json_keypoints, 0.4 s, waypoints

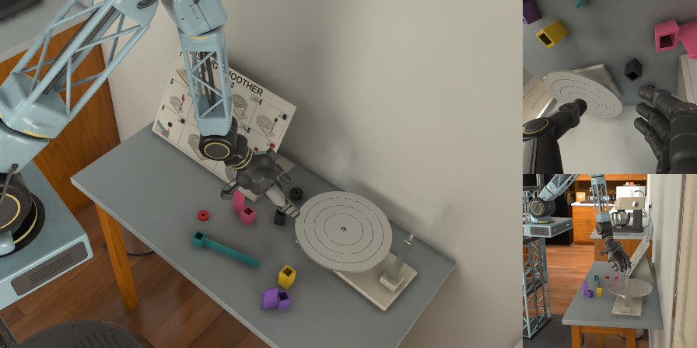R 656 -153 943, 48 -35 -80, 31 92 -21, 82, tips 0 -50 176, 30 53 178, 0 55 178, -30 55 178. Base. Camera 16 -740 2026, 45 48 -76, 77 -64 6
{"arm": {"points": [598.2, -111.0, 1040.0, 639.7, -200.0, 954.3, 671.7, -105.9, 932.5], "thumb": [0.0, -50.3, 176.0], "index": [30.3, 53.1, 177.9], "middle": [0.0, 54.8, 178.0], "ring": [-30.3, 55.1, 178.1]}, "base": [0.0, 0.0, 0.000]}

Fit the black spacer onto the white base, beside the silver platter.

{"arm": {"points": [625.2, -113.7, 1039.1, 639.2, -182.7, 930.5, 692.7, -101.4, 929.3], "thumb": [0.0, -49.4, 176.3], "index": [30.3, 48.9, 177.9], "middle": [0.0, 48.8, 178.0], "ring": [-30.3, 50.3, 178.1]}, "base": [-0.2, 0.0, 0.000]}
